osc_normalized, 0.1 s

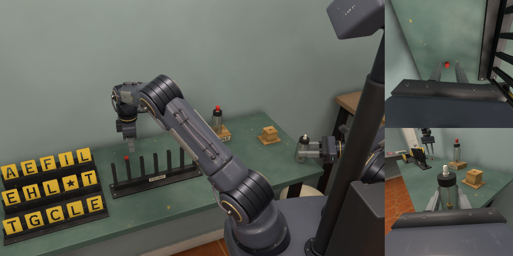R 404 -145 50, 41 89 -21, 91 -42 0, 42. L 515 486 70, -1 0 -100, -100 2 1, 32. Base. Camera -551 468 894, 80 -16 -58, -19 -98 1

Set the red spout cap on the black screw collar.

[0.000, 0.000, 0.000, 0.000, 0.000, 0.000, 0.32, 0.000, 0.035, -0.019, 0.008, 0.000, 0.033, 0.42, 0.000, 0.000, 0.000]
